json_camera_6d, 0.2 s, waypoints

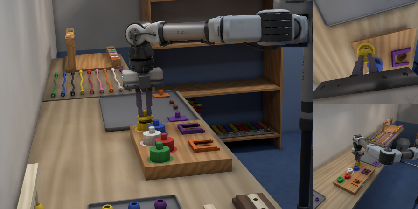R -35 20 1497, 5 97 25, 99 -9 13, 14. Base. Camera 481, -5 -97 -25
{"arm": {"position": [-0.035, 0.020, 1.497], "rotation": [-0.152, -0.237, 0.960, 0.987, -0.089, 0.134], "gripper": 0.014}, "base": [0.000, 0.000, 0.000]}

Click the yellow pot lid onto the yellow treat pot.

{"arm": {"position": [-0.034, 0.030, 1.499], "rotation": [-0.151, -0.238, 0.960, 0.987, -0.089, 0.134], "gripper": 0.007}, "base": [0.000, 0.000, 0.000]}
